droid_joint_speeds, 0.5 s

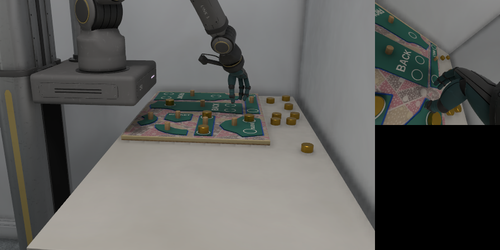R joints 36 48 46 121 5 4 -69, 439 135 73, 0 0 -100, 53 85 0, 39, tips 12 13 105, 18 65 106, 3 65 105. Torso joints 567. Base. Camera 423 -1047 365, -11 94 -31, 99 12 0

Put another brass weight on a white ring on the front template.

[-0.72, 0.28, -0.53, -0.81, 0.21, 0.04, 0.40, 0.51, 0.000, 0.000, 0.000, 0.000, 0.000, 0.000, 0.000, 0.000, 0.000, 0.000, 0.000, 0.000, 0.000]
